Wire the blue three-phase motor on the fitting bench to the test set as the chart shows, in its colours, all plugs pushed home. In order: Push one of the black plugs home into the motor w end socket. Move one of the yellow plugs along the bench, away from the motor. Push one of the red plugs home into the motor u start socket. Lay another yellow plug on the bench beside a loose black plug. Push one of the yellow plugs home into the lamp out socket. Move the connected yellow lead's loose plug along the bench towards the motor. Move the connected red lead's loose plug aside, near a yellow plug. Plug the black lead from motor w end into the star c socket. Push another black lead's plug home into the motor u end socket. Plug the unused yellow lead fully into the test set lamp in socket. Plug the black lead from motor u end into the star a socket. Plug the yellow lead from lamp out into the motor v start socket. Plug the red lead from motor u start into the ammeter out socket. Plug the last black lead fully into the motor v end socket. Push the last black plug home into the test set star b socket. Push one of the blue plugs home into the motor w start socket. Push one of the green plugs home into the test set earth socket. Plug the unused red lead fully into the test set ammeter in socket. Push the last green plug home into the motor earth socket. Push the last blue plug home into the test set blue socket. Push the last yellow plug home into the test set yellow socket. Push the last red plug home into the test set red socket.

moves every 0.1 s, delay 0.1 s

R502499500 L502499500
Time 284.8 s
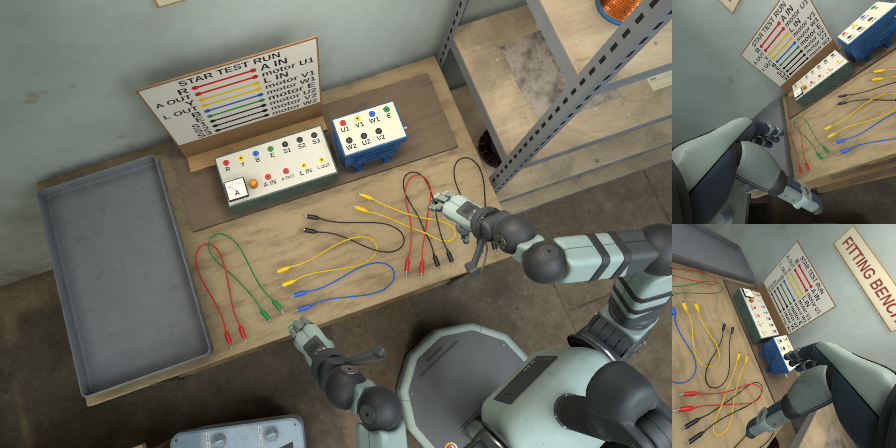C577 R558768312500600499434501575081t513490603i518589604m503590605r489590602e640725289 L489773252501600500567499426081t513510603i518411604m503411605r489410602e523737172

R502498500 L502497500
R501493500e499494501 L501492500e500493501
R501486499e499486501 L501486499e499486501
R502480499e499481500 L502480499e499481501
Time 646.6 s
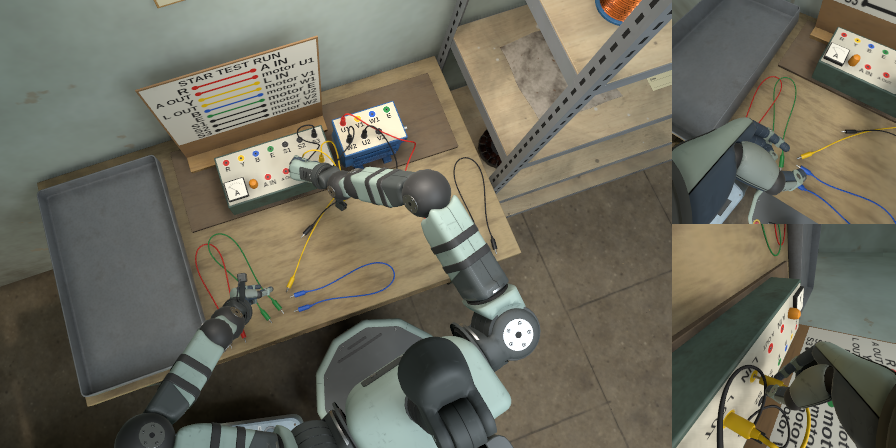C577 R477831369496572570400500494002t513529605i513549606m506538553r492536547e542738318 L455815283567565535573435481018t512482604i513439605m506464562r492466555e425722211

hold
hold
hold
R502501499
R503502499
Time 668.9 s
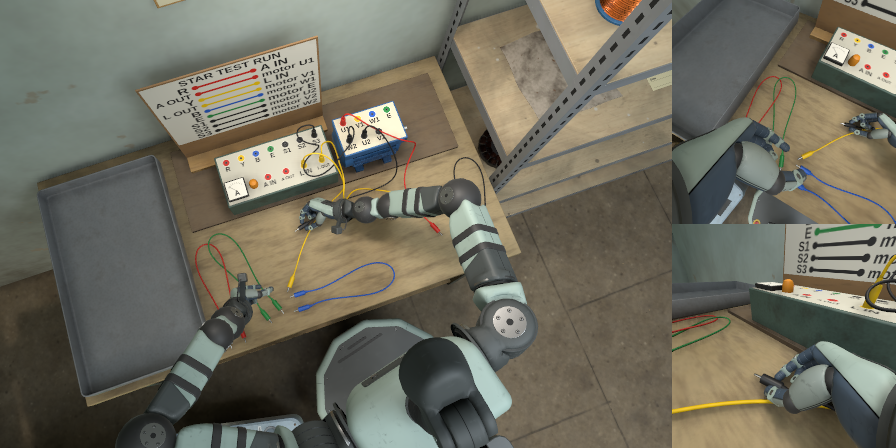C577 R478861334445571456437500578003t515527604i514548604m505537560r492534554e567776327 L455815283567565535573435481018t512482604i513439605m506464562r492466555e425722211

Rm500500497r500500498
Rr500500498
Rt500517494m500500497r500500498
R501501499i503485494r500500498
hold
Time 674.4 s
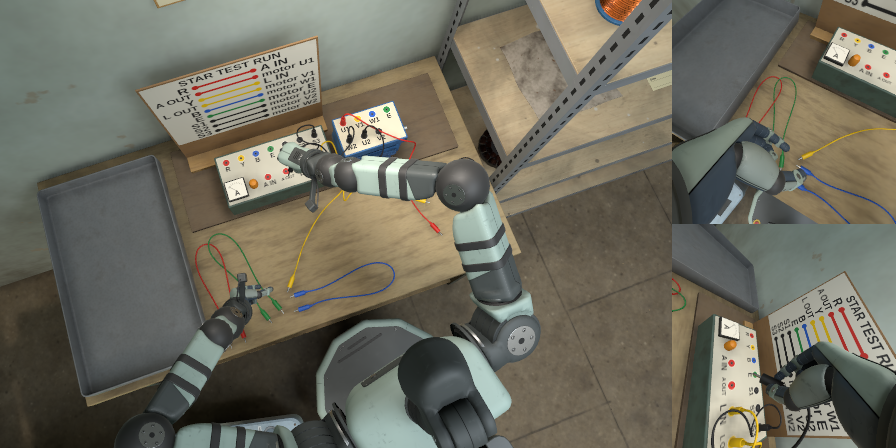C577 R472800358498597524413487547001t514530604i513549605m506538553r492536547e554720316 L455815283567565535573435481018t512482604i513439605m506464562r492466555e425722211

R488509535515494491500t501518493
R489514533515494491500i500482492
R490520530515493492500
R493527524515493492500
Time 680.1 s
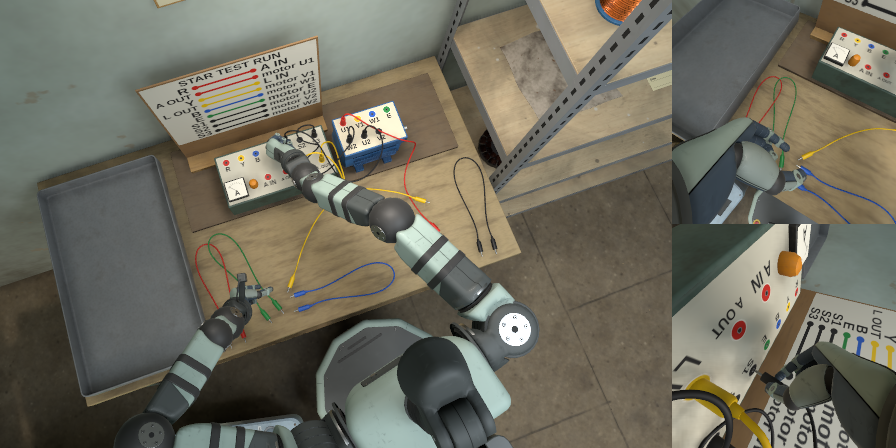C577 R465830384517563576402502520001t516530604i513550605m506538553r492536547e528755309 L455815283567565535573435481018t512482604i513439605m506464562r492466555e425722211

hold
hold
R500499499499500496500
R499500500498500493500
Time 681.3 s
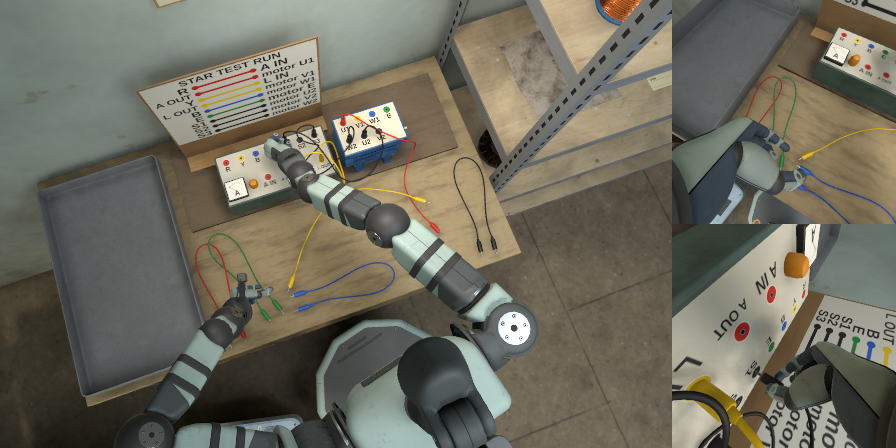C577 R464831384521564574402509520001t515530604i513549605m506538553r492536547e526759308 L455815283567565535573435481018t512482604i513439605m506464562r492466555e425722211

hold
hold
R501499498
hold
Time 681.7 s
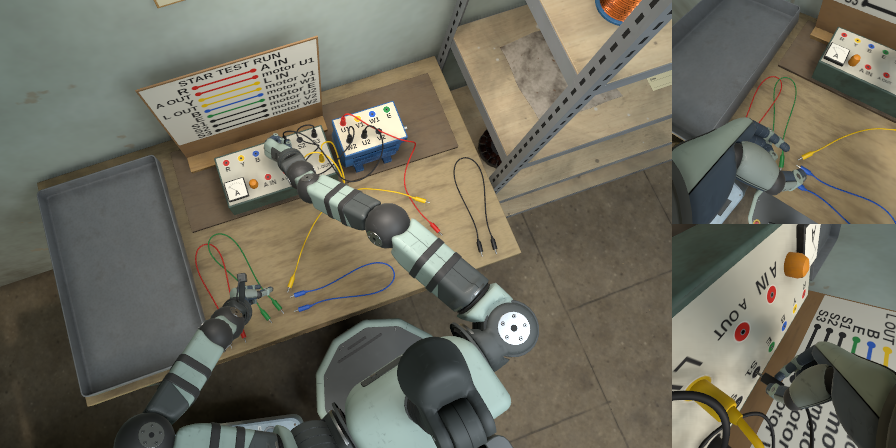C577 R464831384521564574402510520001t515530604i513549605m506538553r492536547e526759308 L455815283567565535573435481018t512482604i513439605m506464562r492466555e425722211

R501501498
R502502498
R503502499
R503502501t500508498i502490497
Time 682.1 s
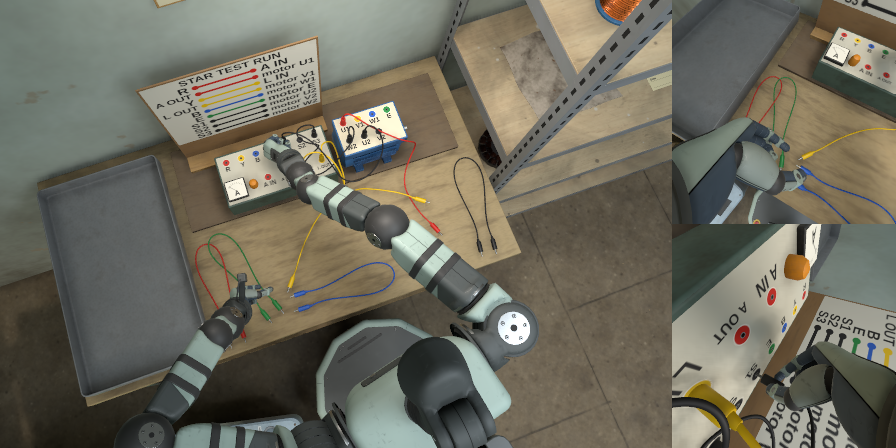C577 R464832383521564574402509520001t514530604i513549605m506538553r492536547e526759307 L455815283567565535573435481018t512482604i513439605m506464562r492466555e425722211

R502501501t500510497i502489496
R501501499t501512496i503487495
R501502497t501515495i502485494
R502502496t501516494i502484493
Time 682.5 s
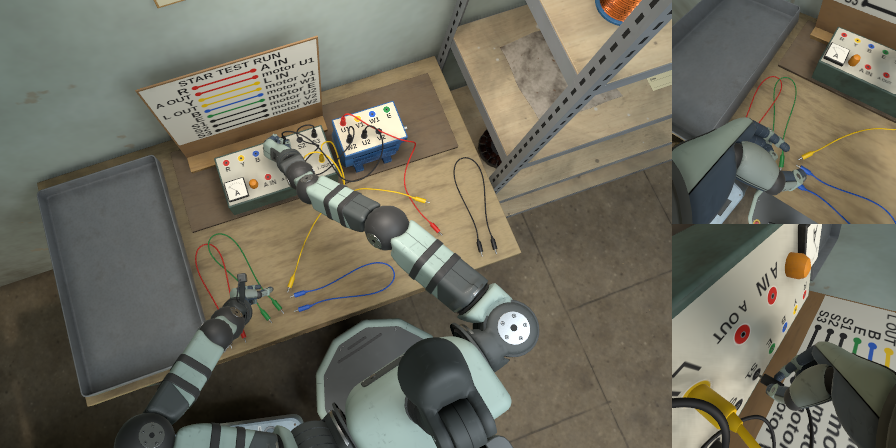C577 R463832384521564574402509520001t514530604i514549605m506538553r492536547e526761307 L455815283567565535573435481018t512482604i513439605m506464562r492466555e425722211

R504502496t502518493i503482492
R505501498
R506501500
R505502501500500499500
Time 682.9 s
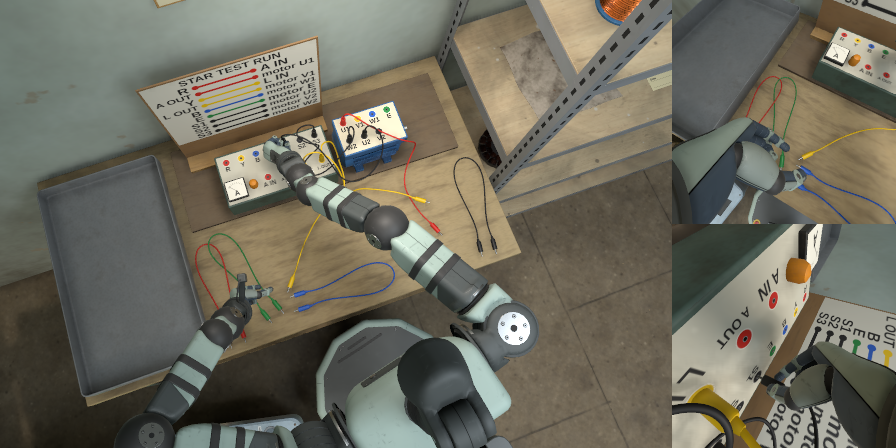C577 R463832383521564574402509520000t513530604i513548605m506538553r492536547e526760307 L455815283567565535573435481018t512482604i513439605m506464562r492466555e425722211

R504502502
R502502502
R502502500
R502502498
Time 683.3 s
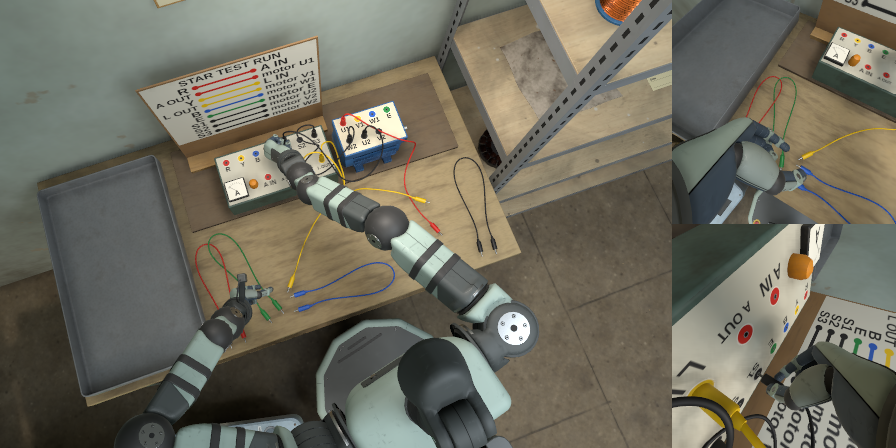C577 R464832384522563575403510520000t514530604i513548605m506538553r492536547e526761307 L455815283567565535573435481018t512482604i513439605m506464562r492466555e425722211

hold
R503502498
hold
hold
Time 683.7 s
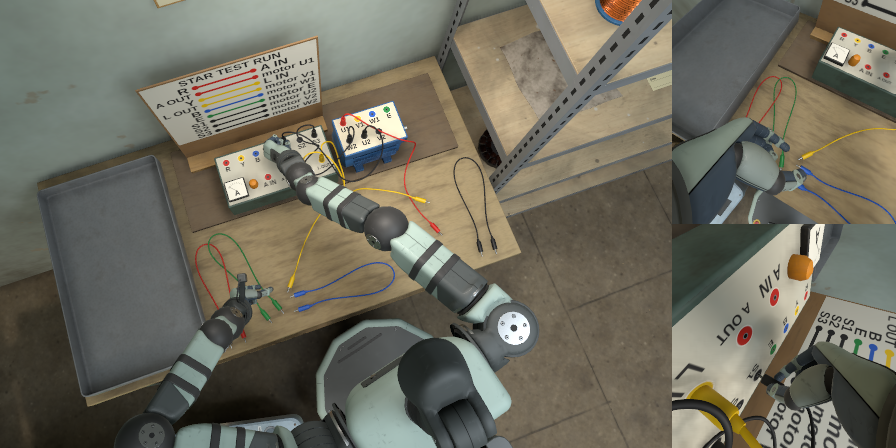C577 R464832383522563575403510520000t514530604i513548605m506538553r492536547e526761307 L455815283567565535573435481018t512482604i513439605m506464562r492466555e425722211

hold
R502500499
R502500498
R503500499
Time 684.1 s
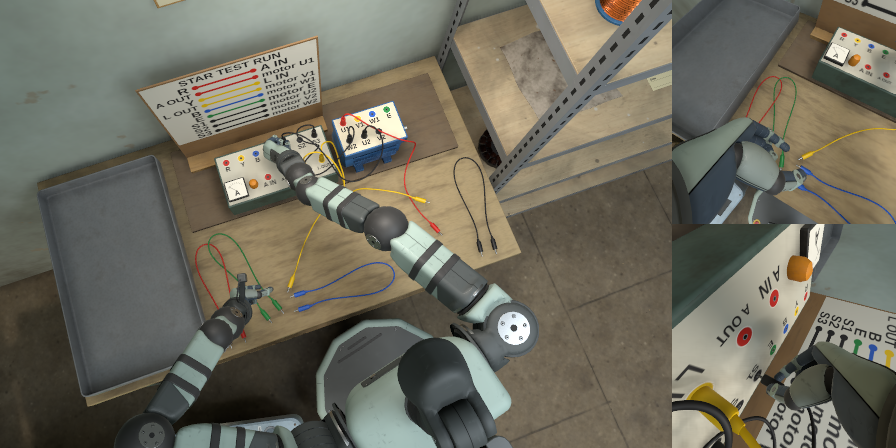C577 R463832383522563574403510520000t514530604i513548605m506538553r492536547e525761307 L455815283567565535573435481018t512482604i513439605m506464562r492466555e425722211

R503501500
hold
R501502499t503518493i503483493
R501502497
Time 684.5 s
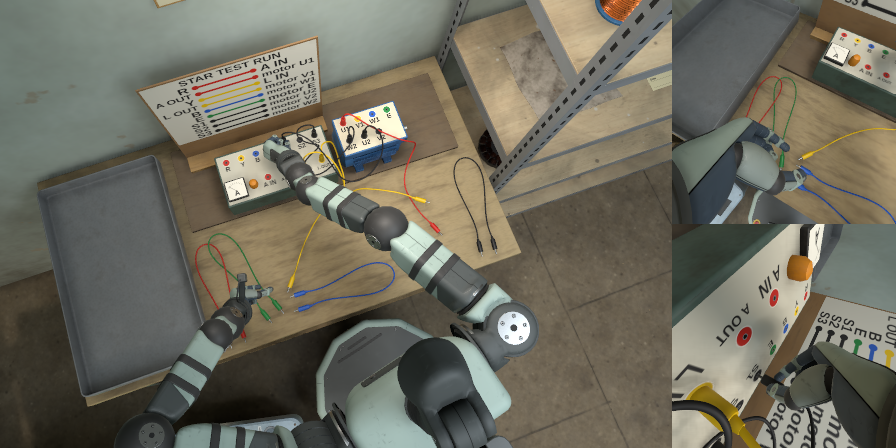C577 R463832383522563574403510520000t514530604i514548605m506538553r492536547e525761307 L455815283567565535573435481018t512482604i513439605m506464562r492466555e425722211

R503502496
Rt501514494i501488494
R504498498
R505499499t499497502i498504502m499499510r500498509
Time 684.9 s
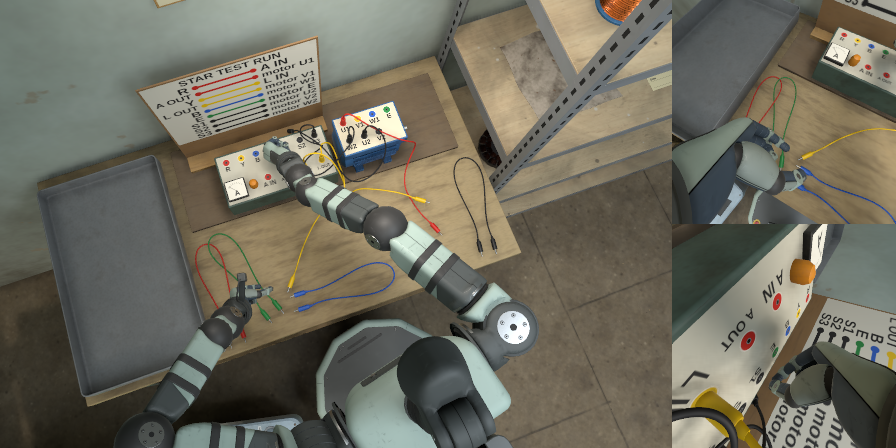C577 R463833383522563574403510520000t514536603i515543603m506538553r492536547e525761307 L455815283567565535573435481018t512482604i513439605m506464562r492466555e425722211

R505500501t499500502i499502502
R503500502
R501499501t500503500i500497500
R500499499t501506498i501495498
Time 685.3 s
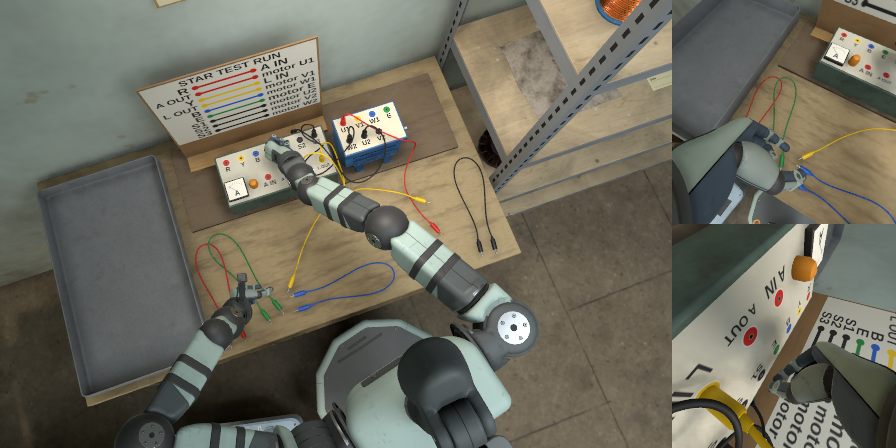C577 R464833383522563574403510520000t512534605i514546605m505537562r492534555e526760307 L455815283567565535573435481018t512482604i513439605m506464562r492466555e425722211

Rt501513495i502487495m500500498r500500498
Rt501511496i502490496m500500497
Rt500504499i500496499m500500498r500500498
R503493497t500501499i500499499
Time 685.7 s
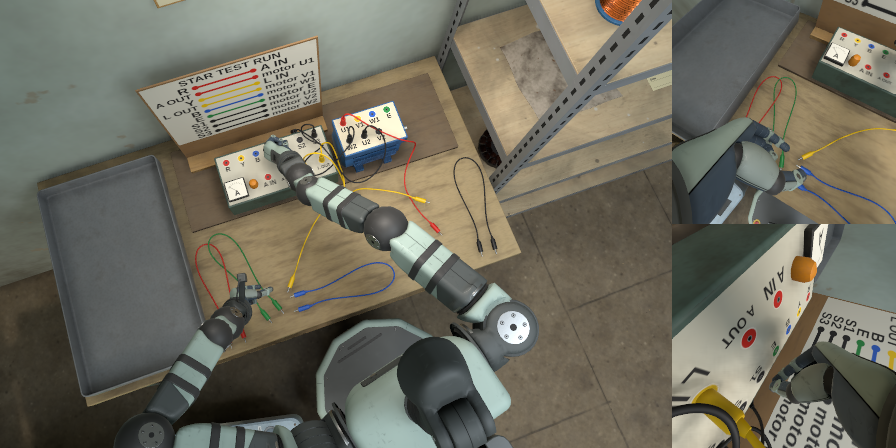C577 R464833383522563574403510520000t512536604i514544605m505537560r492534554e525761307 L455815283567565535573435481018t512482604i513439605m506464562r492466555e425722211

R505486493t501495500i500505500m500500501r500500501
R507478488500501501500t500489500i499510500m500500502r500500502
R509474484499503502500t500489500
R508477485498507505500t500492500
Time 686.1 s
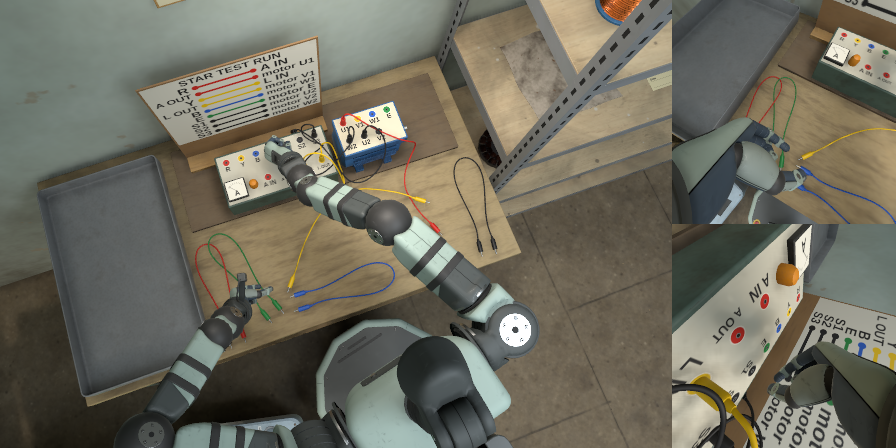C577 R465827380522564574403509521002t512529604i513550605m505537561r492534555e526752307 L455815283567565535573435481018t512482604i513439605m506464562r492466555e425722211

R506485490496511509500i499503500
R505490494495514511500
R506491495495515512500
R506491495496514511500
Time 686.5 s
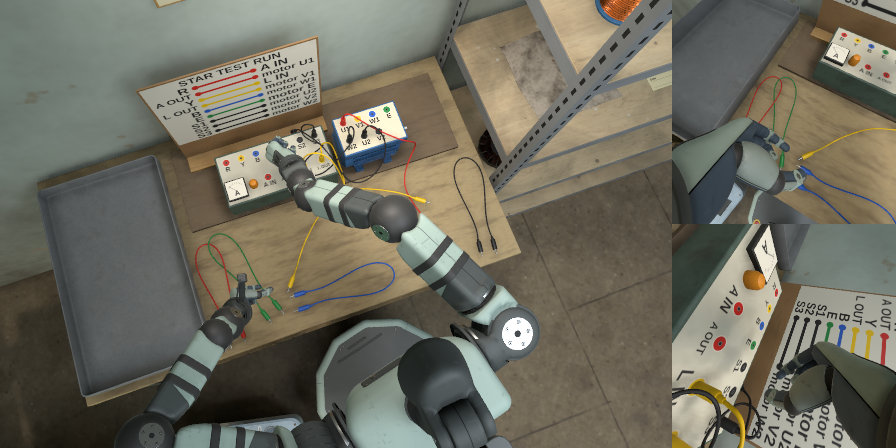C577 R467821375525571566407498537009t513524604i513554605m505537562r492534555e527743307 L455815283567565535573435481018t512482604i513439605m506464562r492466555e425722211

R506490494496514511500
R507491494496514511500
R507491494496515511500
R507491495496514511500
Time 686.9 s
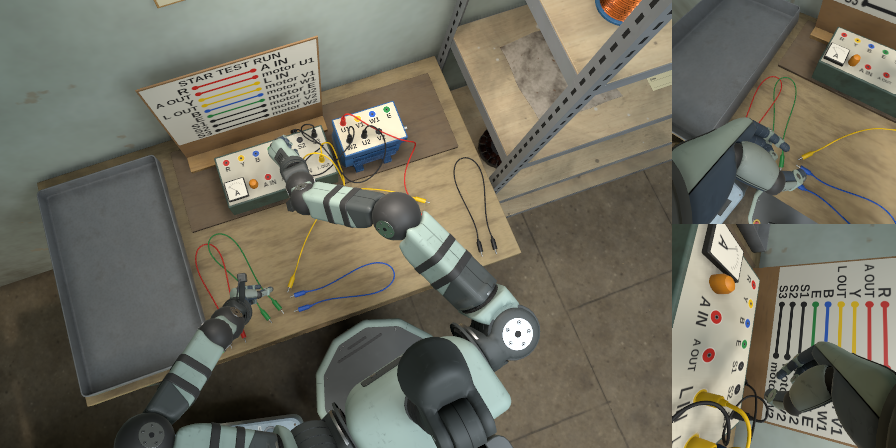C577 R469817373525579556419486557009t513524604i513554605m505537562r492534555e528740308 L455815283567565535573435481018t512482604i513439605m506464562r492466555e425722211

R508491495495514511500
R509492495495514511500
R509492495496514511500
R509492496496514511500
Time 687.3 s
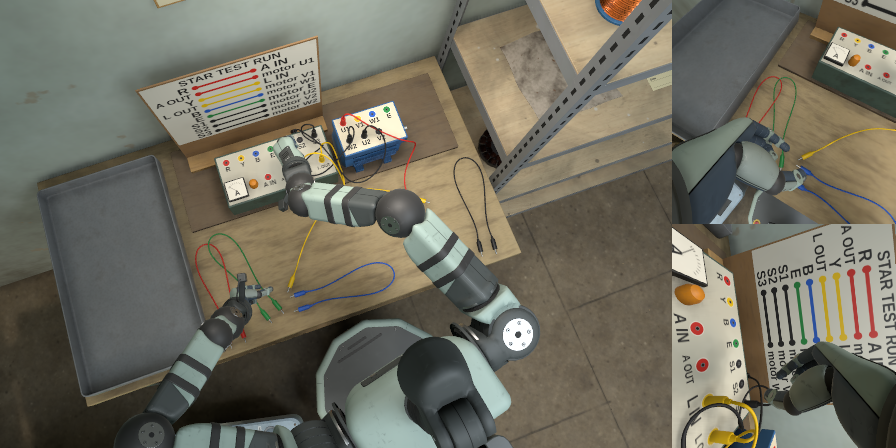C577 R472814371522587544437478574009t513524604i513554605m505537562r492534555e530738309 L455815283567565535573435481018t512482604i513439605m506464562r492466555e425722211

R510492497496515512500
R511493498496514511500
R511493498495514511500
R512494499495514511500
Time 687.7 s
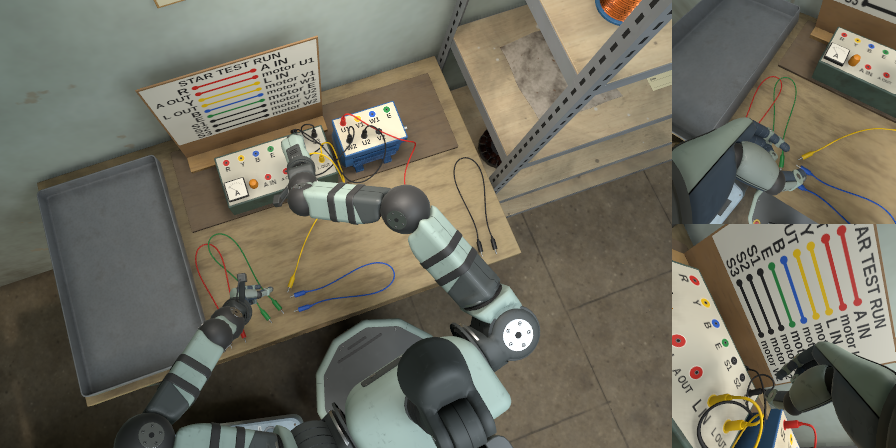C577 R476811369515593535459474587009t513524604i513554605m505537562r492534555e532736310 L455815283567565535573435481018t512482604i513439605m506464562r492466555e425722211

R513495500496514511500e508503508
R512495501496514511500
R513497502495514511500
R512498504495514511500
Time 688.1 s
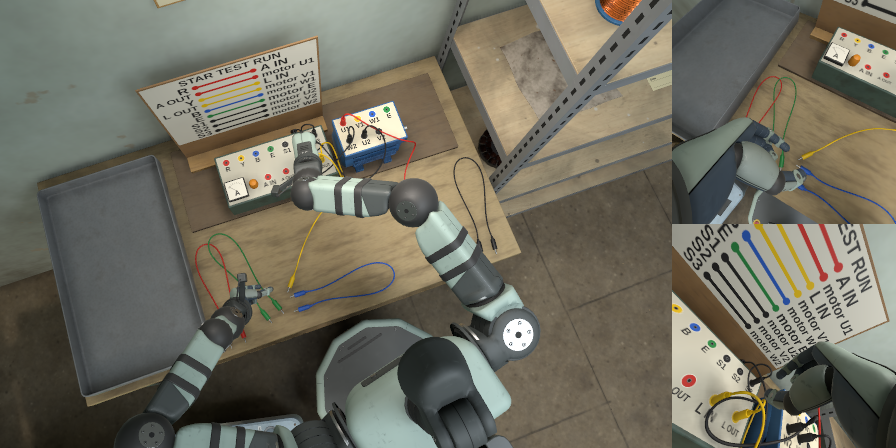C577 R480809369506596526483475595009t513524604i513554605m505537562r492534555e536736313 L455815283567565535573435481018t512482604i513439605m506464562r492466555e425722211

R512498505496514511500
R511499506496515512500
R510501507496514512500
R510502508496514511500
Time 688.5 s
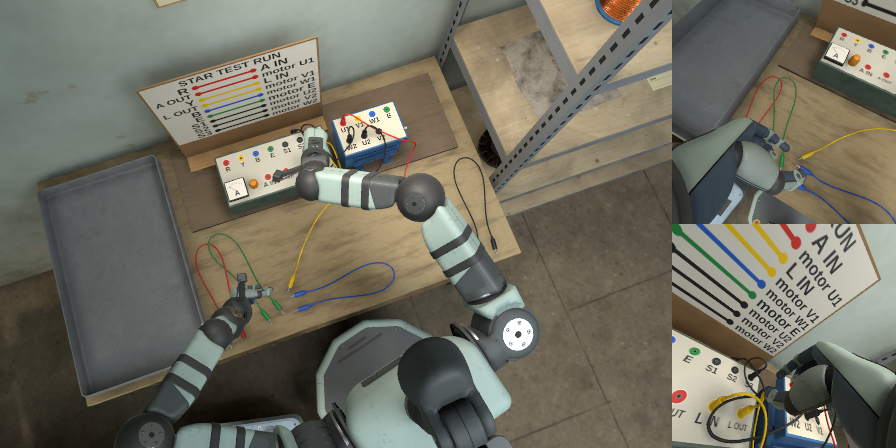C577 R484809372493598519509481598009t513524604i513554605m505537562r492534555e539737316 L455815283567565535573435481018t512482604i513439605m506464562r492466555e425722211

R509502509495514511500
R507503508495514511500
R507504508496514511500
R506505508496514511500
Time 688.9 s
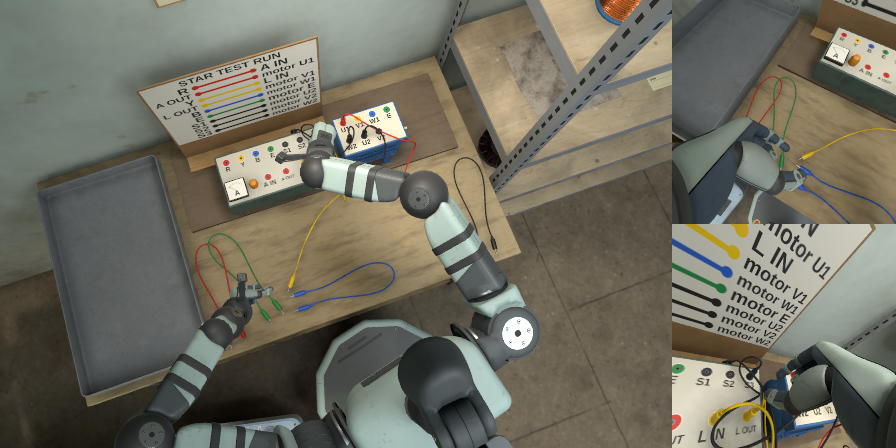C577 R487811376481597515532491594009t513524604i513554605m505537562r492534555e541739318 L455815283567565535573435481018t512482604i513439605m506464562r492466555e425722211

R505504508496514512500
R504505508496514511500
R503506508495514511500
R501507506496513511500
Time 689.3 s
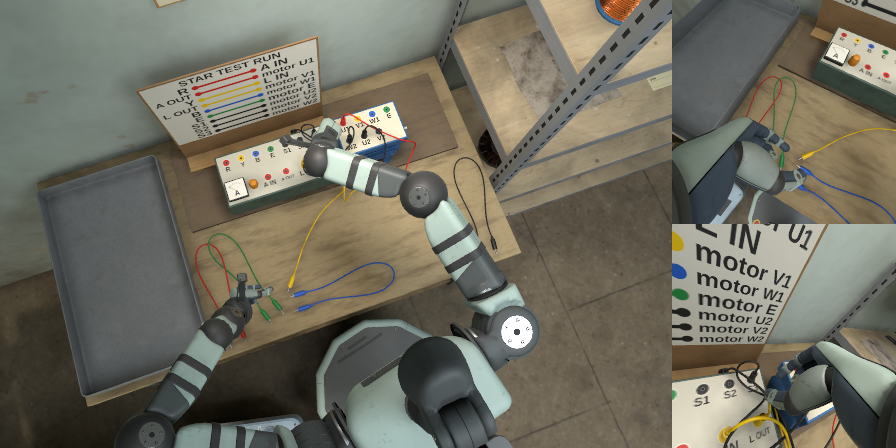C577 R488813380468593515552504585009t513524604i513554605m505537562r492534555e542743319 L455815283567565535573435481018t512482604i513439605m506464562r492466555e425722211

R501506506497512510500
R499508505497508506500
R497510505499503503500
R498508503
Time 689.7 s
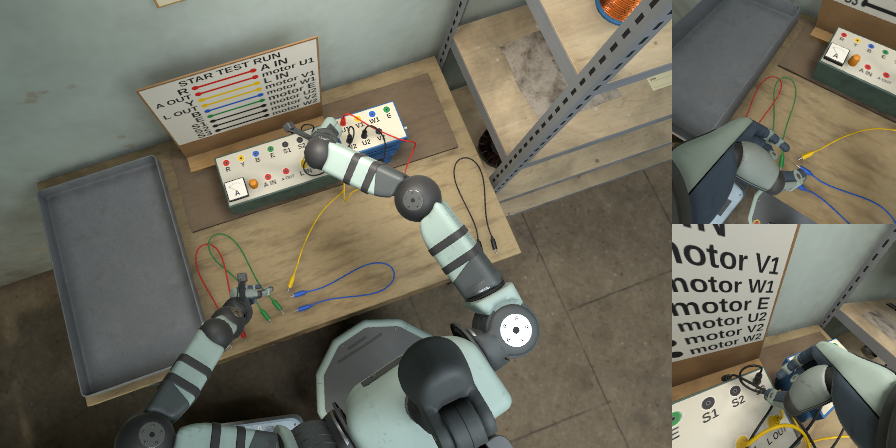C577 R486817383459590516563515576009t513524604i513554605m505537562r492534555e540748318 L455815283567565535573435481018t512482604i513439605m506464562r492466555e425722211

R501503501
hold
hold
R502499499
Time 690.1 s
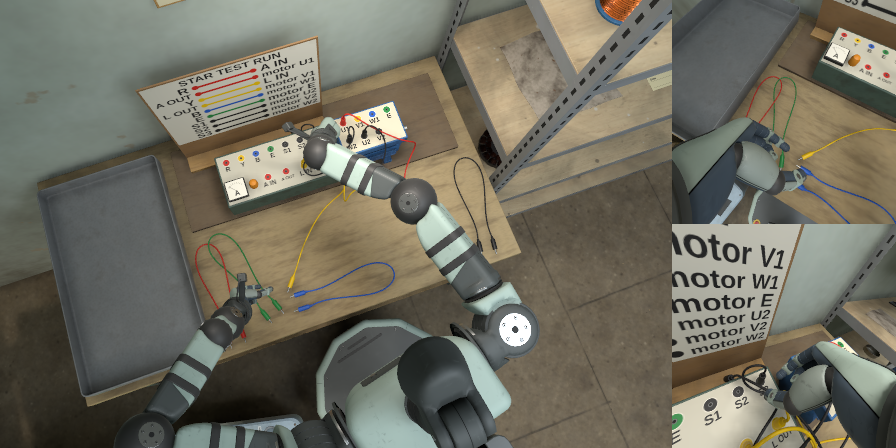C577 R486818383459590516563515576009t513524604i513554605m505537562r492534555e538750318 L455815283567565535573435481018t512482604i513439605m506464562r492466555e425722211

hold
hold
hold
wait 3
R503500498
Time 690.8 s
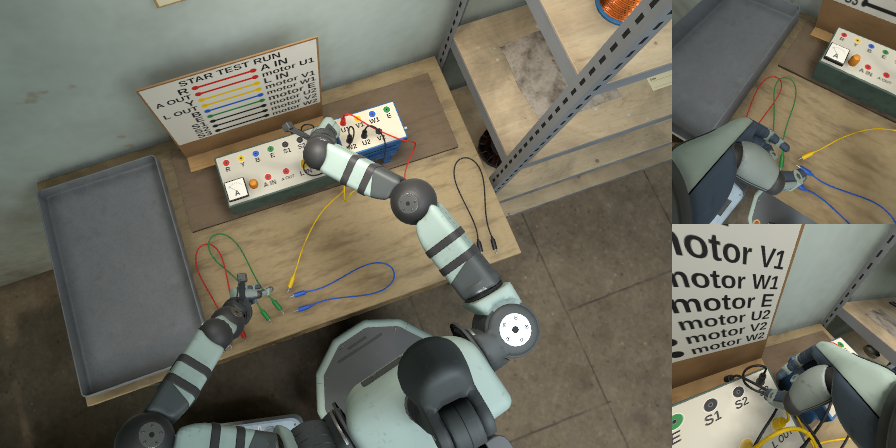C577 R486818383459590516563515576009t513524604i513554605m505537562r492534555e538750318 L455815283567565535573435481018t512482604i513439605m506464562r492466555e425722211

hold
hold
hold
R500502500
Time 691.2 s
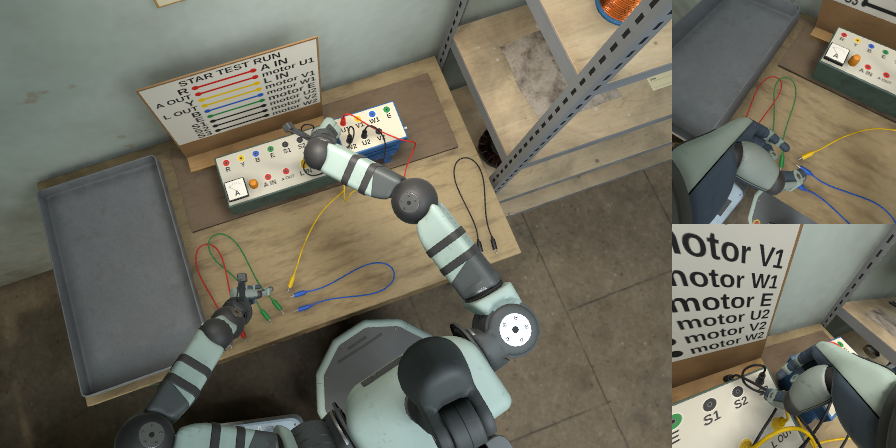C577 R486819383459590516563515576009t513524604i513554605m505537562r492534555e539750318 L455815283567565535573435481018t512482604i513439605m506464562r492466555e425722211

R498506501
R497511501
R495514502
R496514502
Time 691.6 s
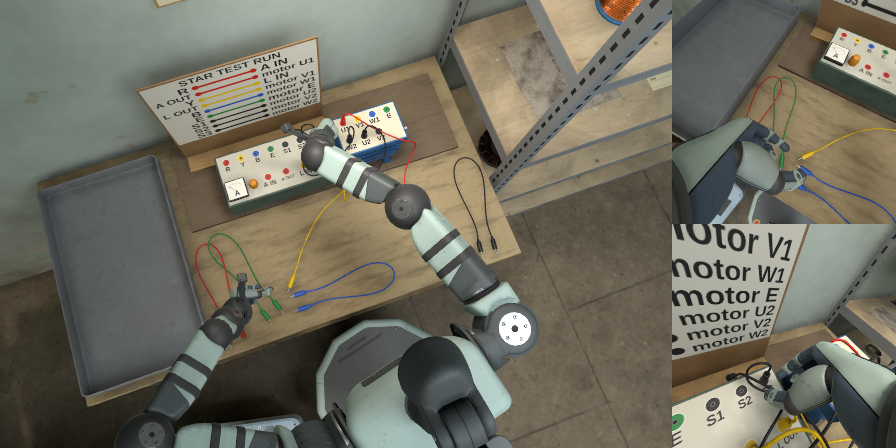C577 R484822384459590516563515576009t513524604i513554605m505537562r492534555e535753316 L455815283567565535573435481018t512482604i513439605m506464562r492466555e425722211

R498513501
R498508501
R499505499e489515487 Le500501502
R501503498e496504495
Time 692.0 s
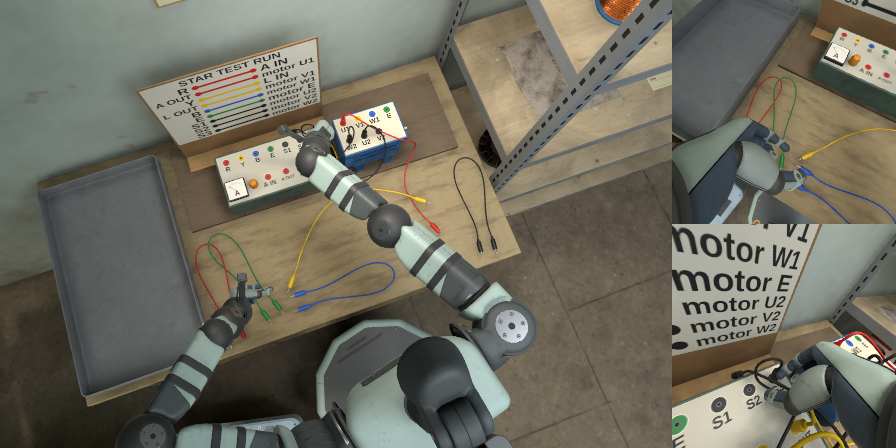C577 R482828386458590516563515576009t513524604i513554605m505537562r492534555e527763309 L455815283567565535573435481018t512482604i513439605m506464562r492466555e425723210

Re500500499
hold
hold
Rt500504500i500496500
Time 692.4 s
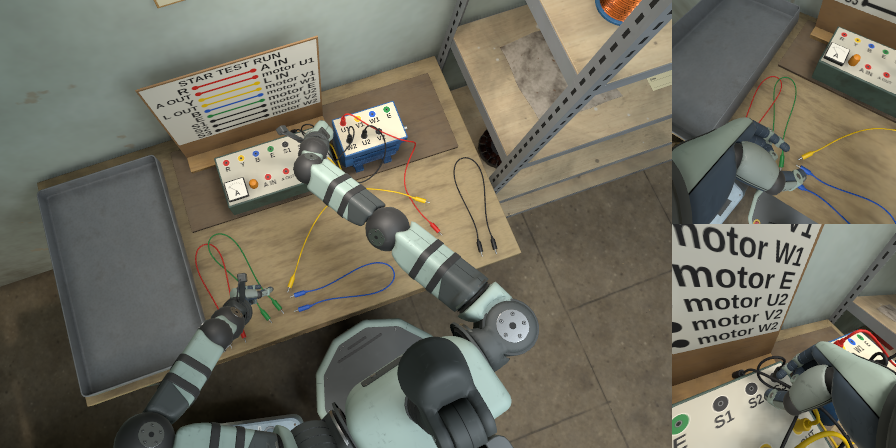C577 R481828386459590516563515576009t513524604i513554605m505537562r492534555e526764307 L455815283567565535573435481018t512482604i513439605m506464562r492466555e425722211

hold
Rt500504500i501495500
Rt500504500i501495500
Rt500504500i501495500
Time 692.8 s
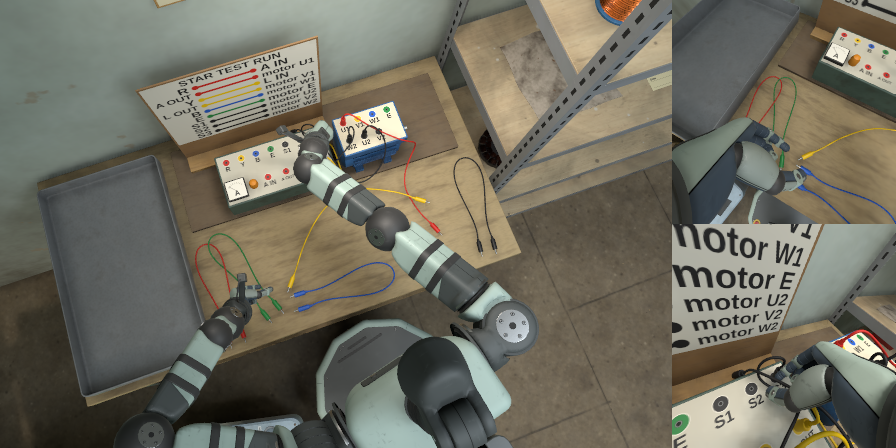C577 R481828386459590516563515576003t513528604i513550605m505537562r492534555e526764307 L455815283567565535573435481018t512482604i513439605m506464562r492466555e425722211

Rt500504500i500495500
Rt500504500i500495500
Rt500504500i501495499
Rt500504500i501494499
